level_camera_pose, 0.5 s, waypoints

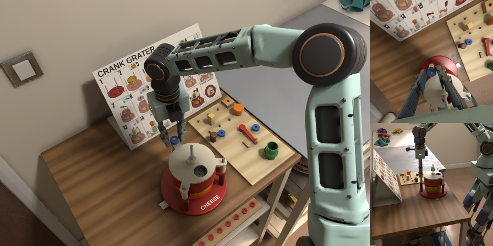R -69 724 549, 1 100 0, 91 -1 42, 33. Base. Camera 889, -4 77 64, 100 5 0
R483681387501600500591499542033 B500500500

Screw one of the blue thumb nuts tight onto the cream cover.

R483681387500600500510500600033
